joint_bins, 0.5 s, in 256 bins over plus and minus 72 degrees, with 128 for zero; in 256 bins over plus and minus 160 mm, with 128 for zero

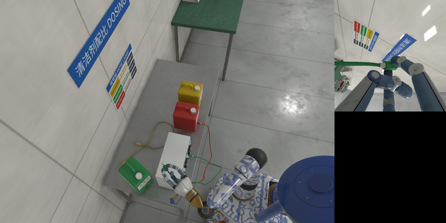R joints 68 5 125 107 84 -89 -76, 480 146 1443, 86 -51 2, -1 1 100, 22, tips 0 28 103, 14 2 150, -14 3 150. Torso joints 584. Base. Camera 292 474 2559, 21 -49 -85, -96 -29 -8

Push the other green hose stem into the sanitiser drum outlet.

121 117 120 139 158 144 142 13 128 128 128 128 128 128 128 128 128 128 128 128 128
